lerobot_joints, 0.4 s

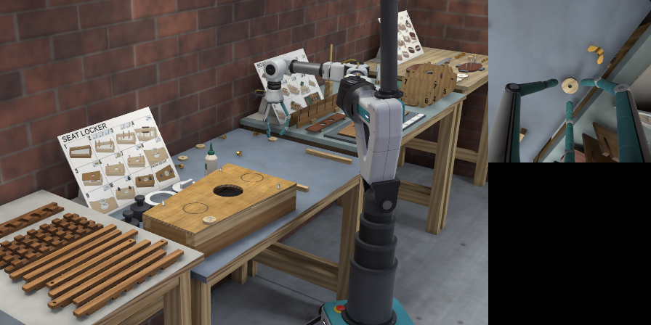R joints 104 115 -98 73 -94 89 -89, 205 -778 36, 0 1 -100, -68 -74 0, 55, tips 0 -34 199, 29 17 199, -29 17 199. Torso joints 282. Base. Camera 765 1832 971, -15 -91 -37, -99 16 1
{"j1.pos": 104.4, "j2.pos": 115.1, "j3.pos": -98.5, "j4.pos": 73.3, "j5.pos": -93.6, "j6.pos": 88.7, "j7.pos": -88.9, "grip.pos": 31, "thumb_x.pos": 0.0, "thumb_y.pos": -34.3, "thumb_z.pos": 199.3, "index_x.pos": 29.1, "index_y.pos": 16.8, "index_z.pos": 199.2, "middle_x.pos": -29.2, "middle_y.pos": 16.7, "middle_z.pos": 199.2, "t1.pos": 281.9, "forward.pos": 0.0, "left.pos": 0.0, "turn_left.pos": 0.0}

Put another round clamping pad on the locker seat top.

{"j1.pos": 105.4, "j2.pos": 115.1, "j3.pos": -102.1, "j4.pos": 72.8, "j5.pos": -93.0, "j6.pos": 85.7, "j7.pos": -89.1, "grip.pos": 33, "thumb_x.pos": 0.0, "thumb_y.pos": -34.1, "thumb_z.pos": 199.1, "index_x.pos": 30.2, "index_y.pos": 17.3, "index_z.pos": 199.6, "middle_x.pos": -30.9, "middle_y.pos": 17.6, "middle_z.pos": 199.5, "t1.pos": 279.1, "forward.pos": 0.0, "left.pos": 0.0, "turn_left.pos": 0.0}
